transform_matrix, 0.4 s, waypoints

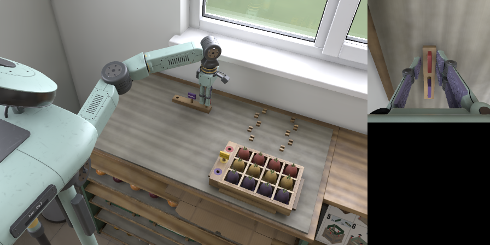R 814 -224 77, 0 1 -100, -100 0 0, 30. Base. Camera -210 -618 1014, 64 31 -70, 44 -90 0
matrix: 0.001 -1.000 -0.002 0.814 -1.000 -0.001 0.005 -0.224 -0.005 0.002 -1.000 0.077; gripper: 0.030
base: 0.000 0.000 0.000

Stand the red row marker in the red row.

matrix: -0.005 -1.000 0.000 0.814 -1.000 0.005 -0.002 -0.224 0.002 0.000 -1.000 0.077; gripper: 0.000
